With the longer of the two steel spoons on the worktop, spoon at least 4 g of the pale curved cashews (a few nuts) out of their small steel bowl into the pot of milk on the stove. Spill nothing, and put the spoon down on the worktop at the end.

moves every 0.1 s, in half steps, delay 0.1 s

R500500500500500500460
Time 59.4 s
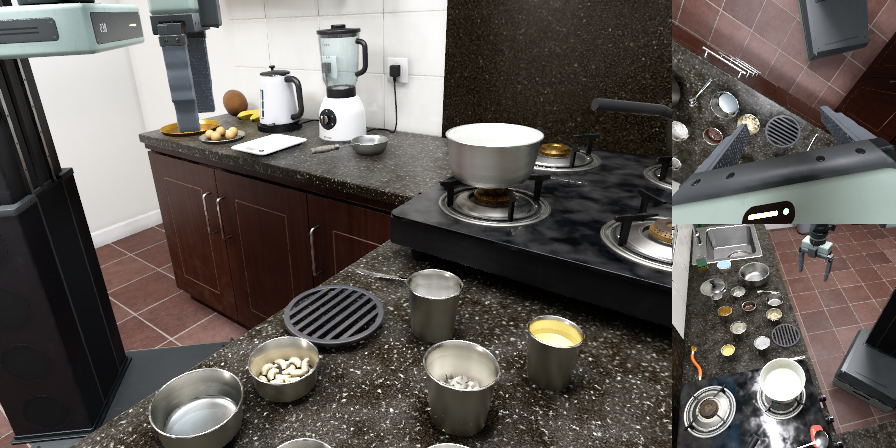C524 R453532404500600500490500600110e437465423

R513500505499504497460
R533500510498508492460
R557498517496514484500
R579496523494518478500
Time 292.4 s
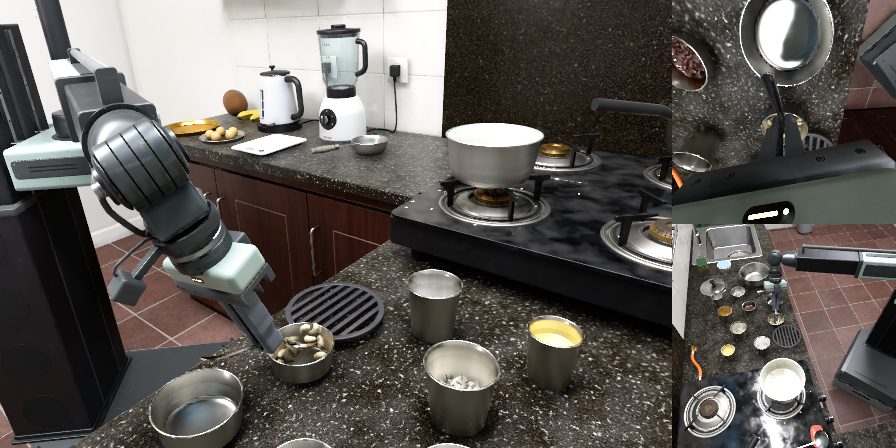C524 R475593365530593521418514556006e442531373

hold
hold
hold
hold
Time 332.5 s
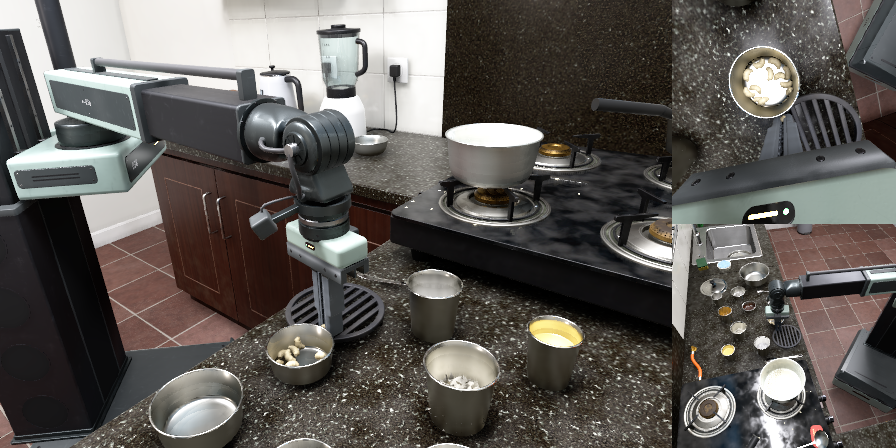C524 R493603384500600500434500576003e475536402

hold
hold
hold
R500500500500500500497
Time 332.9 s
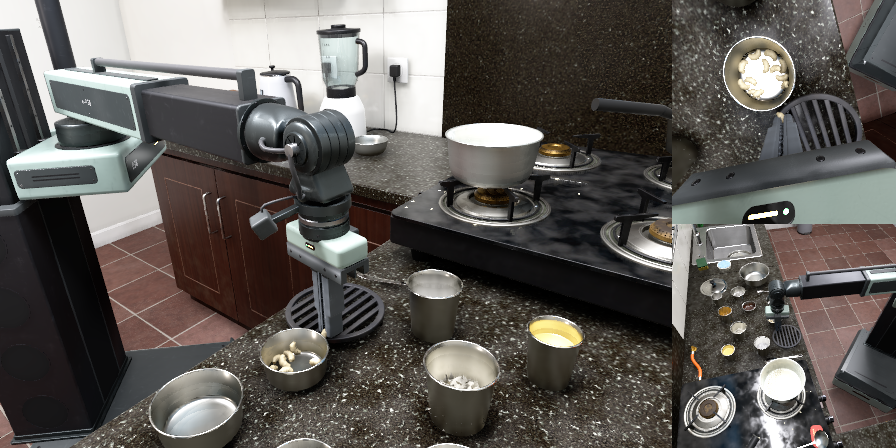C524 R493603384499600500434500576002e475536402

hold
hold
hold
hold
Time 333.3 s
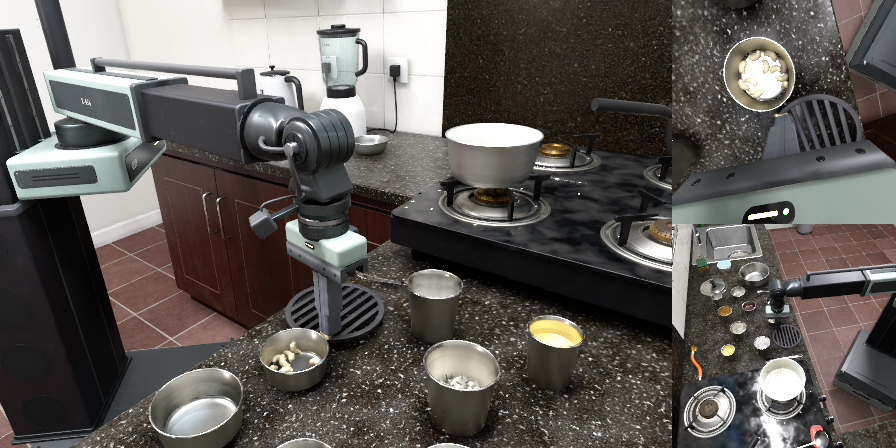C524 R493603384499600499434500576000e475536402

hold
hold
hold
hold
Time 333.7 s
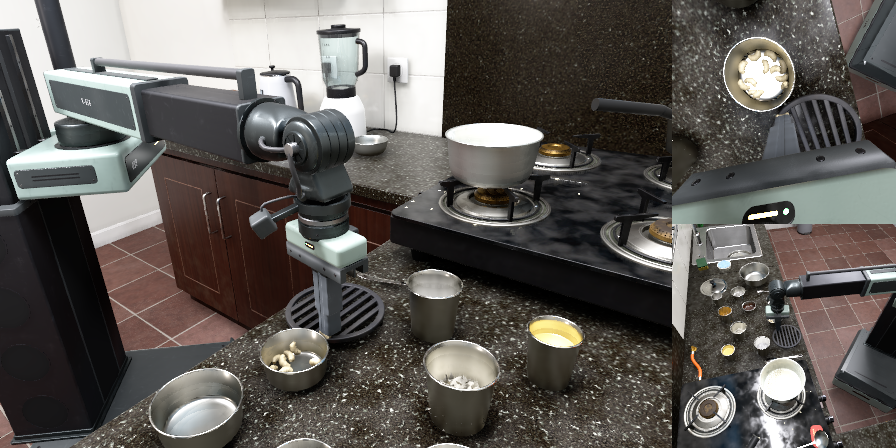C524 R492603384499600500434500576000e475536402

hold
hold
hold
hold
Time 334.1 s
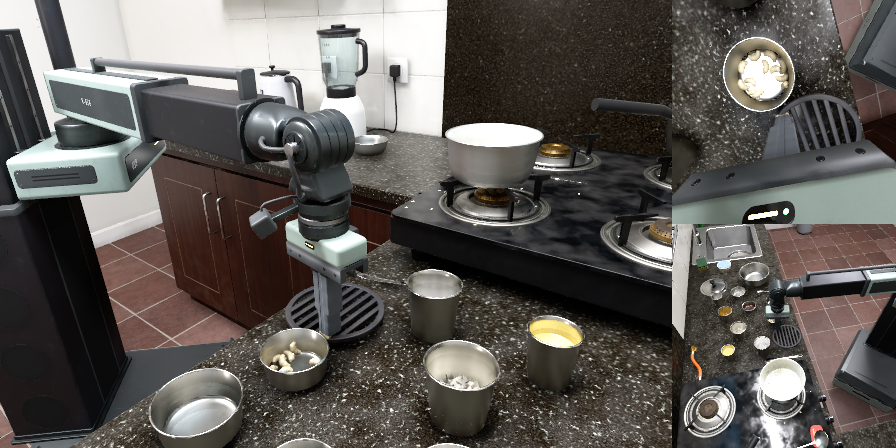C524 R492603384499600500434500576000e476536402

hold
R503500499
R503496499
R502492501
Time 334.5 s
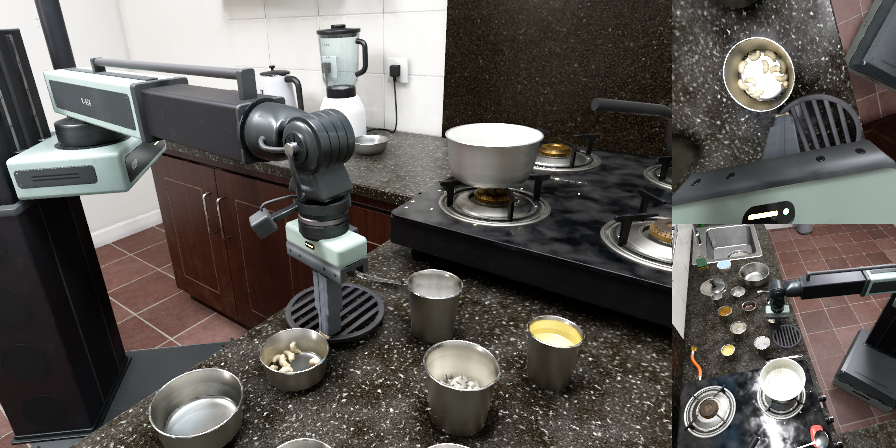C524 R493603384499600500434500576000e476536402

R500492500
hold
hold
hold
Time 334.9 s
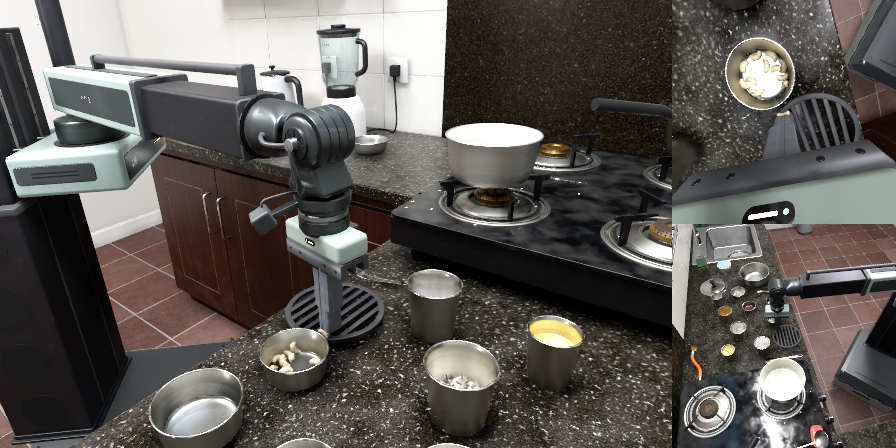C524 R493601384499600500434500576000e475534402

R500500500
hold
R500500500500500500538
hold
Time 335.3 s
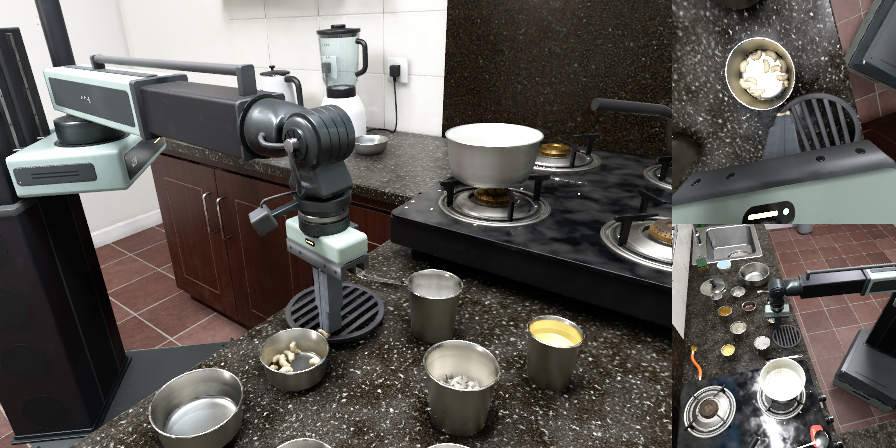C524 R493601384499600500434500576000e475534402

hold
hold
hold
hold
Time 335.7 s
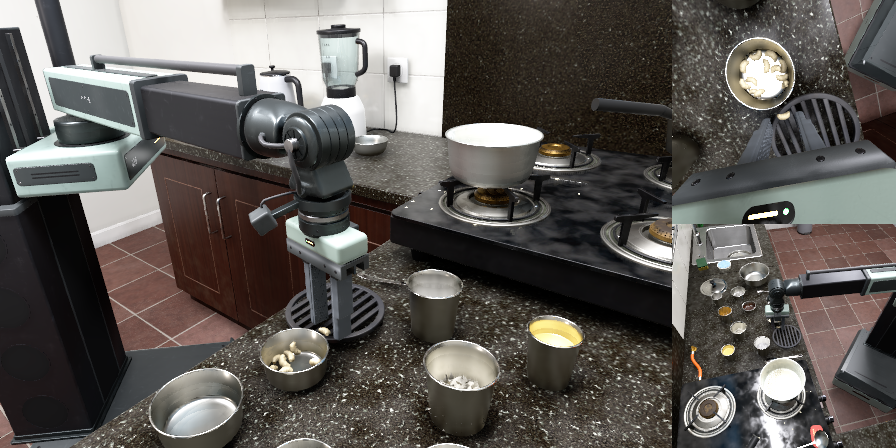C524 R493601384499600500434500576038e475534402

hold
hold
hold
R500498500
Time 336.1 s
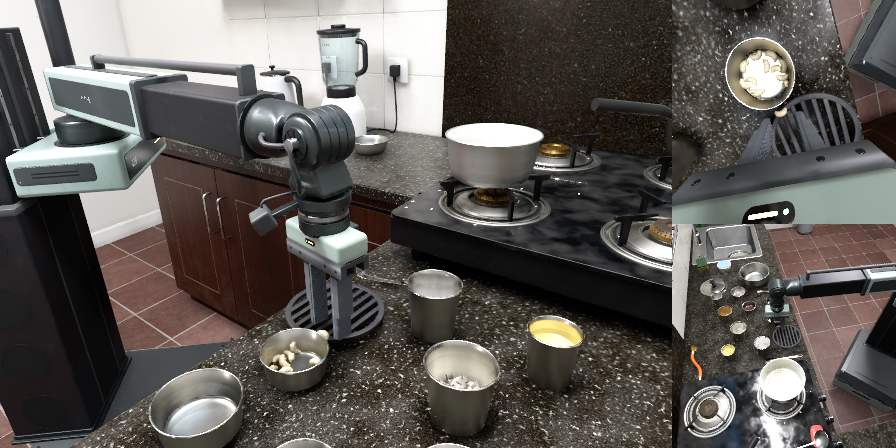C524 R493601384499600500434500576038e475534402

R500488500e498488499
R500474500e498474499
R500466500e498466499
R500470500e498470499
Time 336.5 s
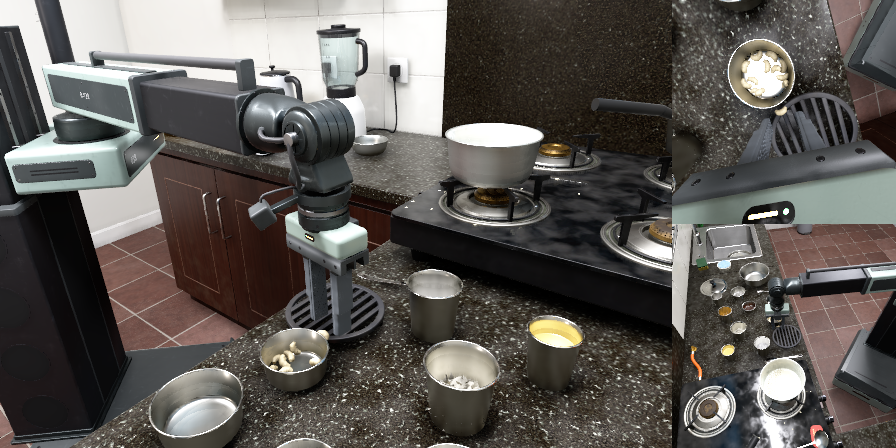C524 R493599384500600500434500576038e475532402

hold
hold
hold
hold
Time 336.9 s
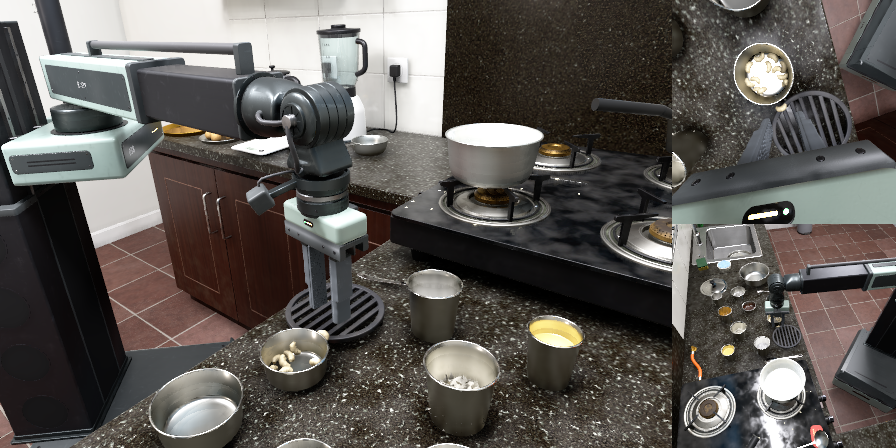C524 R493595384500600500434500576038e475528402

hold
R489498487500492500540
R476498470500484500540
R461500452500476500540
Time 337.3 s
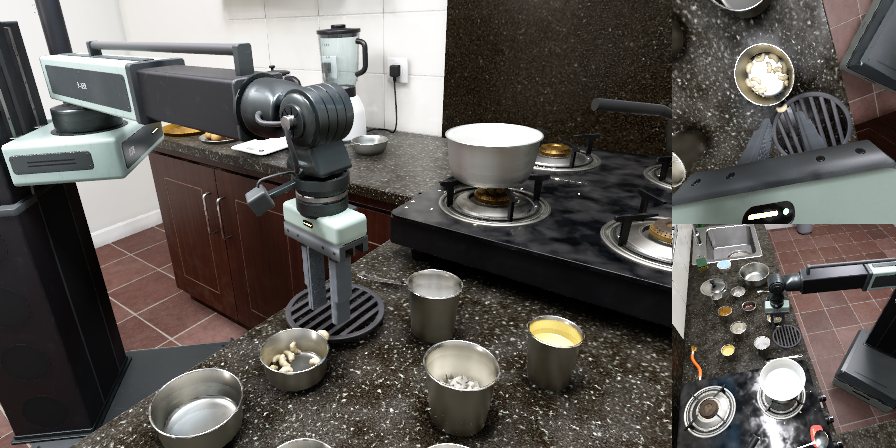C524 R492595383499600500433500574038e475528401

R453500441500472500540
R458500448500476500540
R469498461500482500540
R484498479500490500500
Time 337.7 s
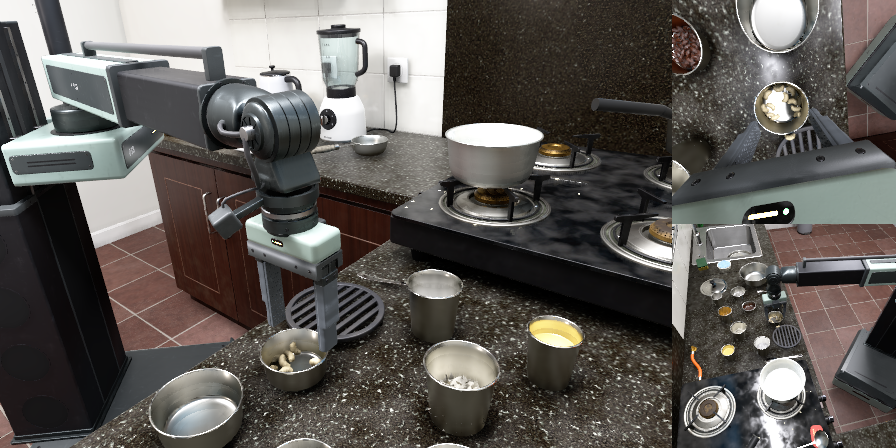C524 R483595372500600500420500560078e467528391

hold
hold
hold
hold
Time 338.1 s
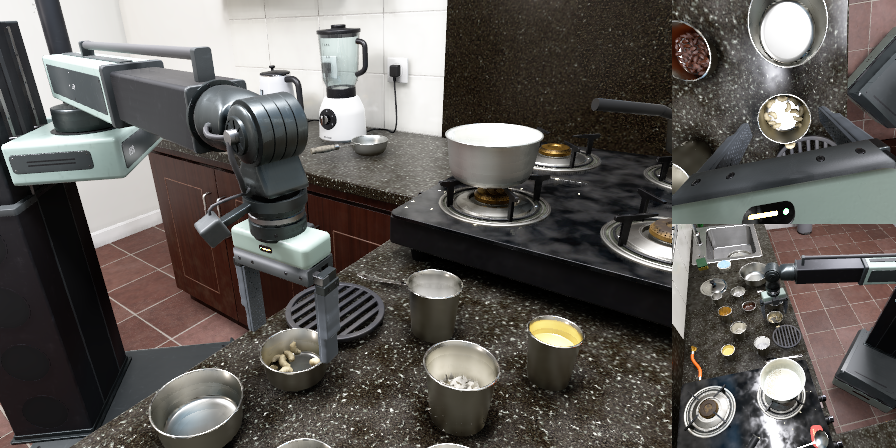C524 R481595369500600501418499557105e465528388

hold
hold
R500502500
hold
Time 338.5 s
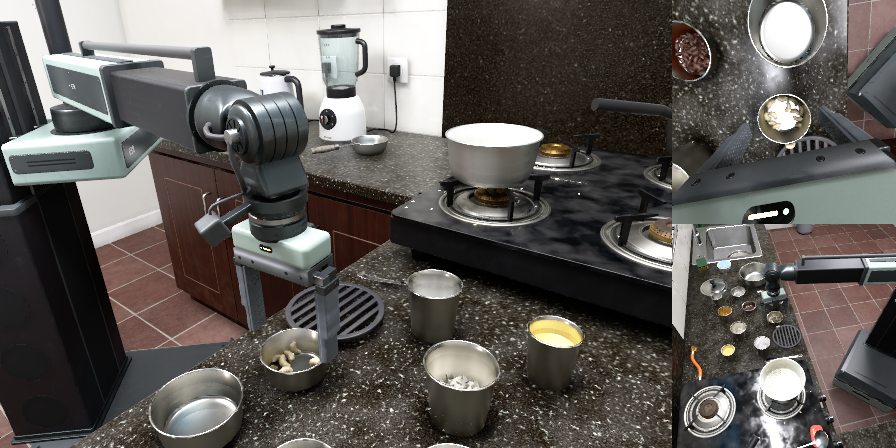C524 R481595369500600500418500557105e465528388

R500504500
R500504500
R500506500
R500506500
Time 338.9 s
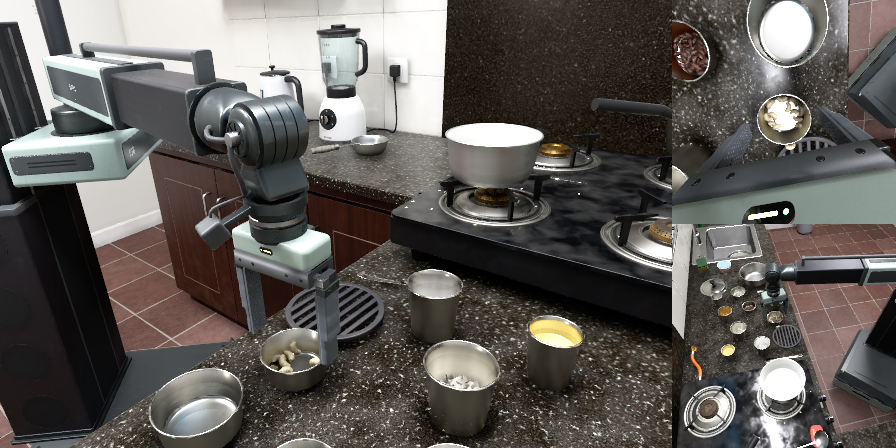C524 R481596369500600500418500557105e465529388

R500508500
R500508500
R500510500
R500510500
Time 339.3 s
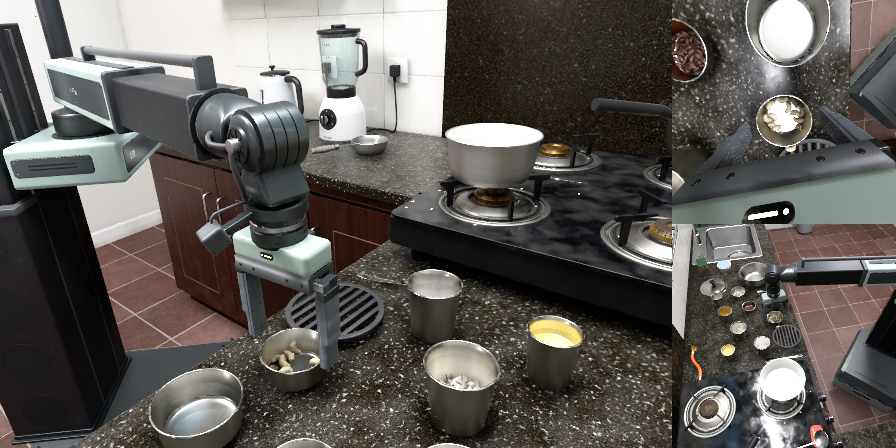C524 R481597369500600500418500557105e465530388

R500510500
R500508500
R500508500
R500510500
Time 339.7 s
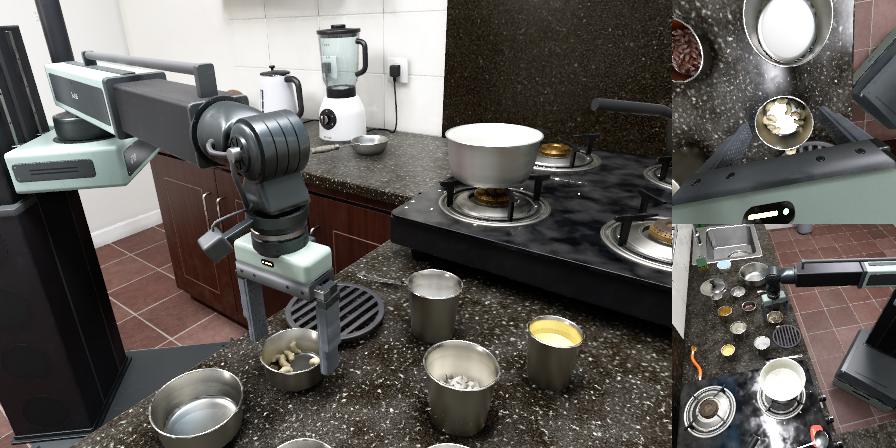C524 R481599369500600500418500557105e465532388

R500510500
R500508500
R500508500
R500508500
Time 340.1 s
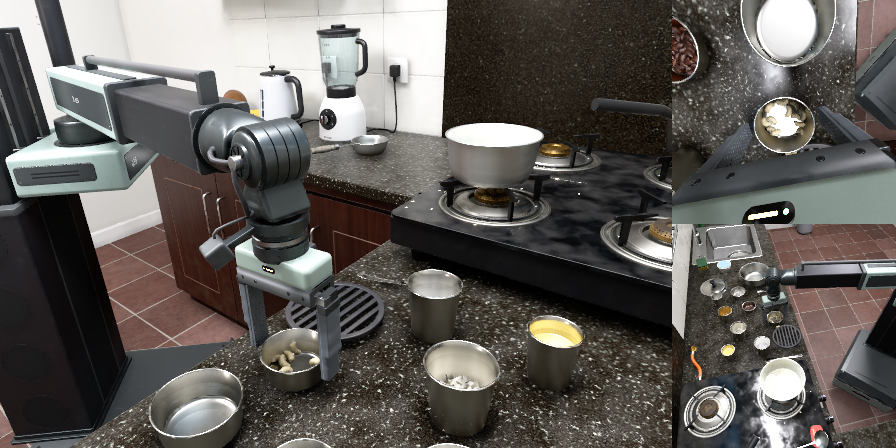C524 R481601369500600500418500557105e465534388

R500506500
R500504500
R500504500
hold
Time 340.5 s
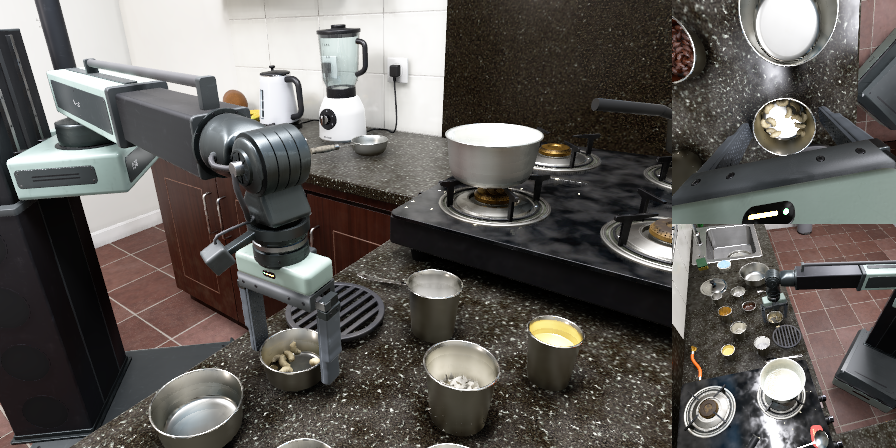C524 R481603369500600500418500557105e465536388

hold
hold
hold
hold
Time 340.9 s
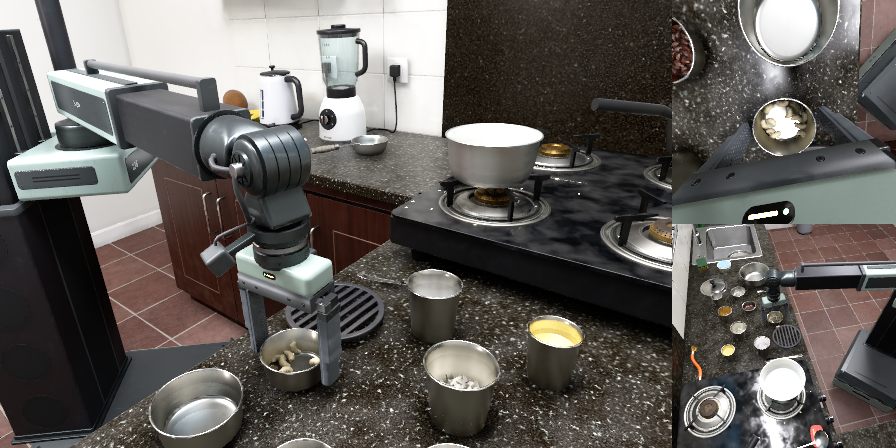C524 R481603369500600500418500557105e465536388

R499500502
R501500503
R501500503500500500497
R501500503
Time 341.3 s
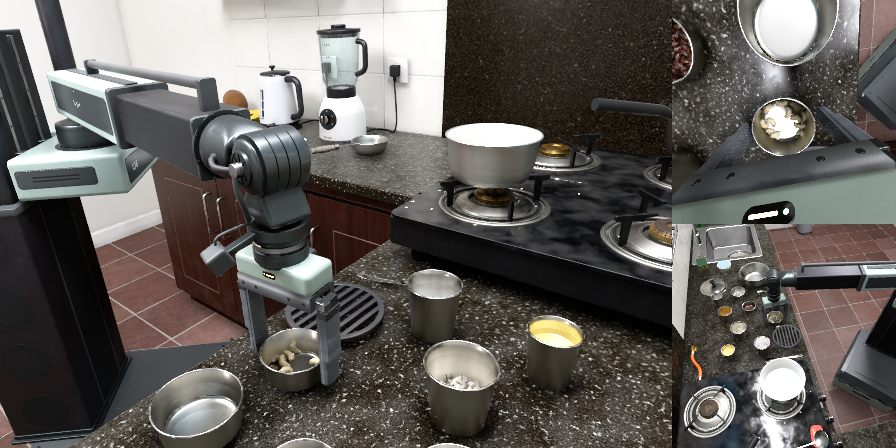C524 R481603369500600500418500557105e465536389

hold
hold
R500500500500500500497
hold
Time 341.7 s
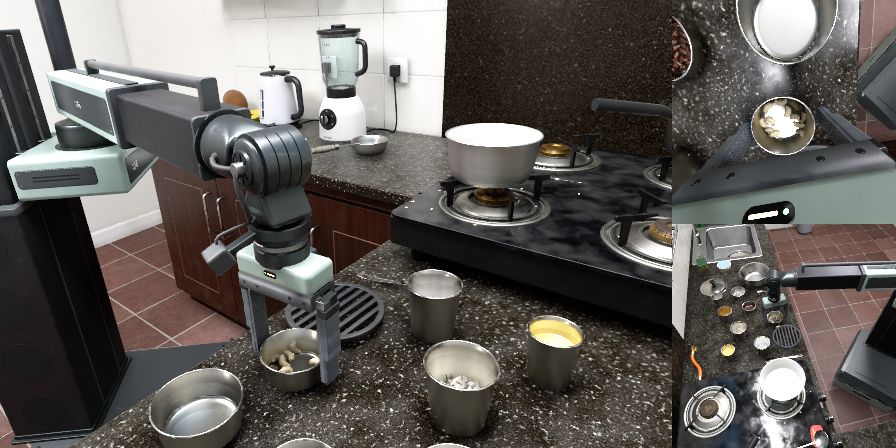C524 R481603370500600500418500557102e465536389

R500500500500500500497
hold
R500500500500500500497
hold
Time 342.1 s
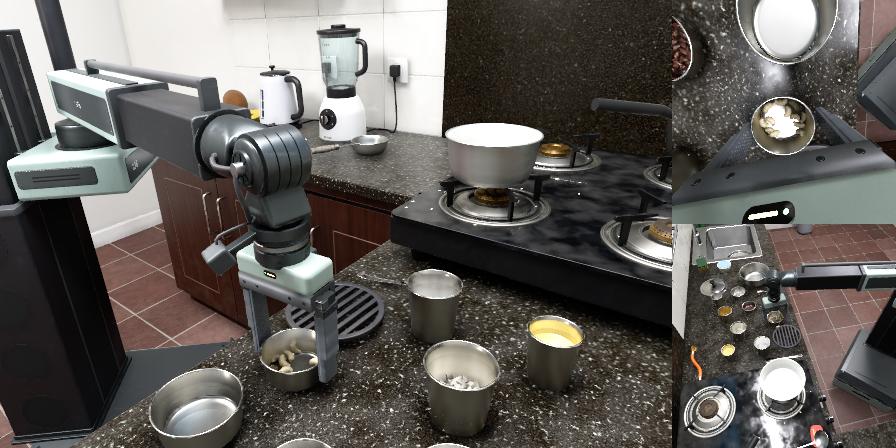C524 R481603370500600500418500557096e465536389

R500500500500500500497
hold
R500500500500500500497
hold
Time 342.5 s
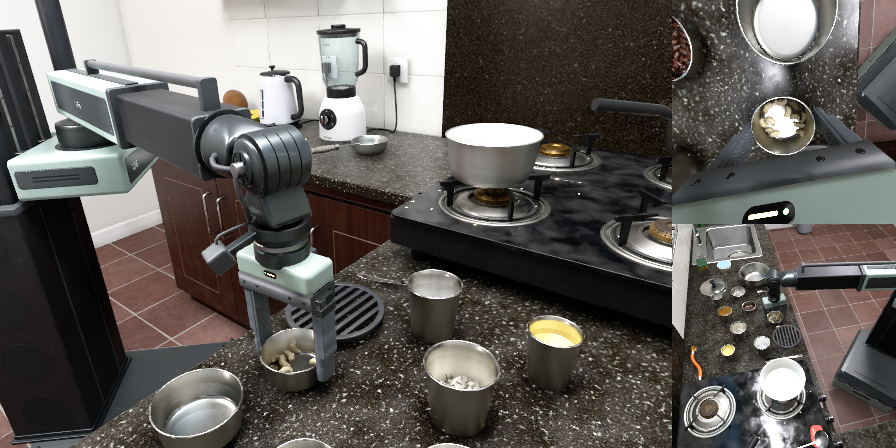C524 R481603370500600500418500557090e465536389

R500500500500500500497
hold
hold
R500500500500500500497
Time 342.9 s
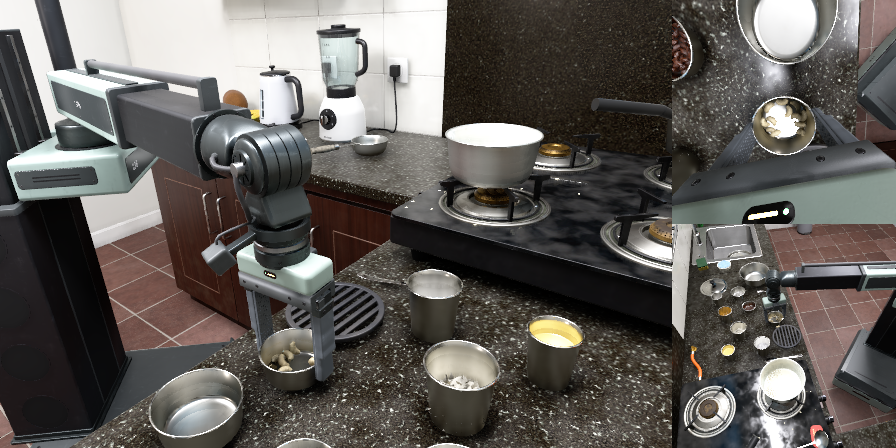C524 R481603370500600500418500557086e465536389

hold
hold
R499500497500504500500
R499500495500510500500
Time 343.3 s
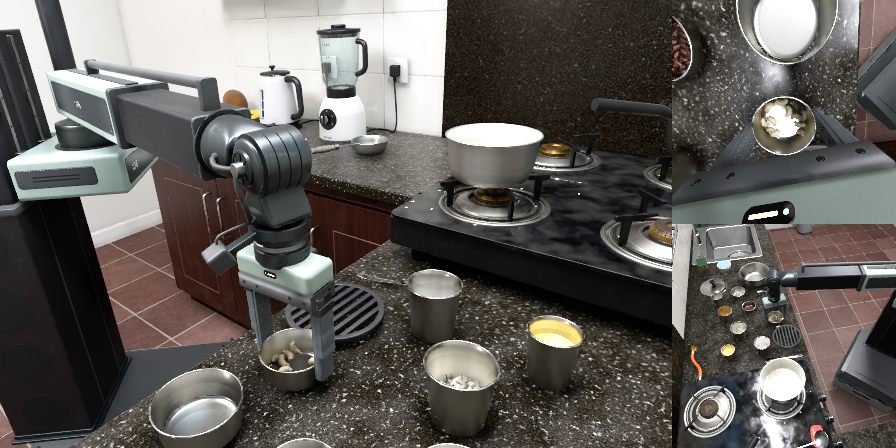C524 R481603370500600500418500557085e465536389

R497500494500516500500
R497500494500522500500
R497500494500524500500
R496500491500524500500
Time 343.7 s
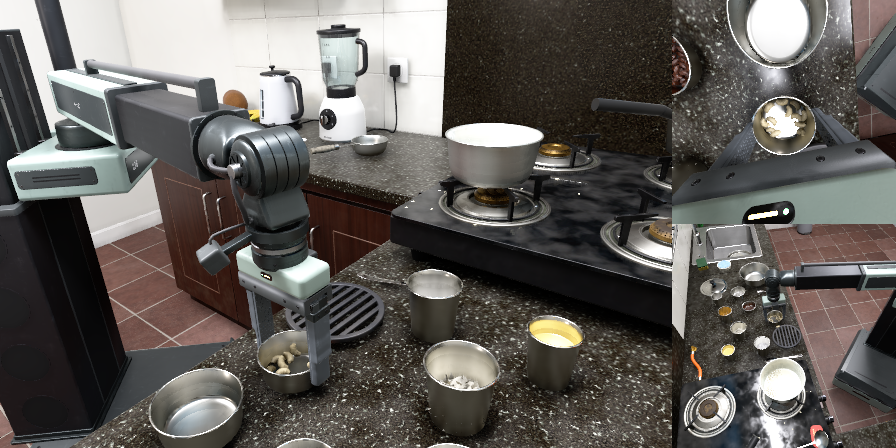C524 R481603368500600500425500566085e465536388

R496500491500522500500
R498500492500522500500
R497500494500524500500
R495500493500524500500
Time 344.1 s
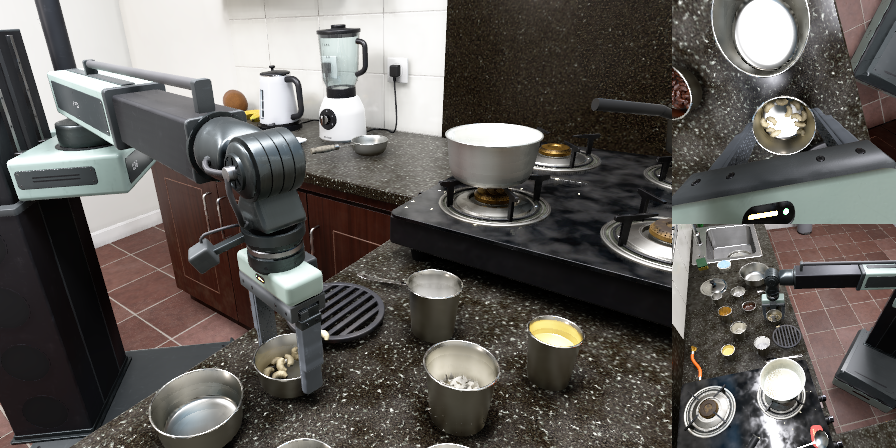C524 R480603366500600500438500578085e464536386

R496500491500524500500
R498500492500522500500
R499500495500522500500
R498500499500522500500
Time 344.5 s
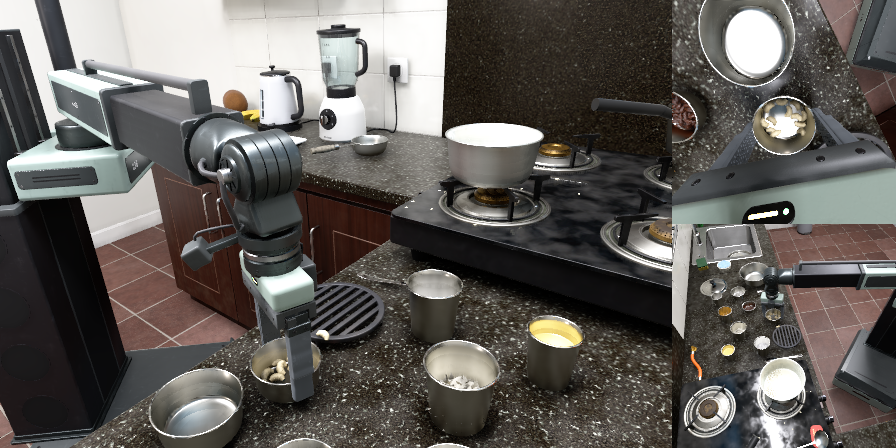C524 R479603365500600500453500588085e464536384

R500500500500518500500
R500500500500514500500
hold
hold
